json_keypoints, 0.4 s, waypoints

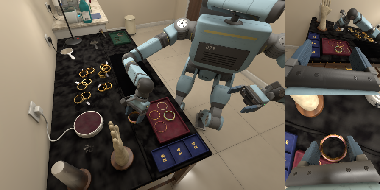R 714 -331 112, 48 -15 -86, -30 -95 -1, 66. L 516 96 234, 57 -82 -7, -81 -58 10, 94. Camera 1059 -124 709, -61 -28 -74, -41 91 0
{"right": {"points": [655.6, -312.9, 215.5, 726.6, -289.5, 112.1, 700.5, -371.9, 111.6]}, "left": {"points": [447.2, 194.4, 242.1, 469.7, 63.5, 239.7, 562.1, 129.2, 227.8]}}

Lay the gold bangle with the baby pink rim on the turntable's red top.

{"right": {"points": [695.2, -395.8, 213.4, 767.8, -387.2, 109.8, 730.4, -460.2, 110.0]}}
